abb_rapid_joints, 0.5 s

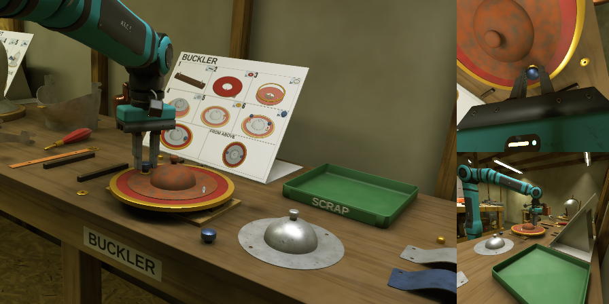R joints -42 -4 110 0 75 -45, 462 363 59, 0 0 -100, -100 5 0, 23. Camera 58 -403 342, 61 74 -28, 79 -61 7
MoveAbsJ [-42.3,-4.5,109.9,-0.2,74.5,-44.7], vmax, fine, tool0;
g_MoveTo 23.3;

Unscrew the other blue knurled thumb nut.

MoveAbsJ [-42.2,-4.5,109.9,-0.1,74.3,-119.1], vmax, fine, tool0;
g_MoveTo 0.0;
